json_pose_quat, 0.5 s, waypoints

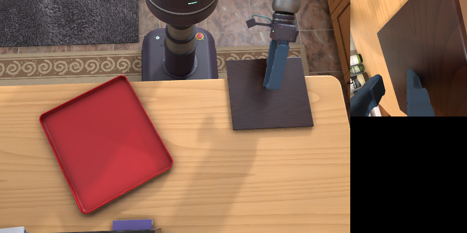R 444 258 30, 80 -14 -59, -58 10 -81, 46. Camera 854 -54 986, -31 1 -95, 4 100 0
{"arm": {"position": [0.444, 0.258, 0.030], "rotation": [0.290, -0.573, 0.683, -0.348], "gripper": 0.046}}

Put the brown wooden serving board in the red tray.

{"arm": {"position": [0.413, 0.258, 0.046], "rotation": [0.310, -0.563, 0.669, -0.373]}}
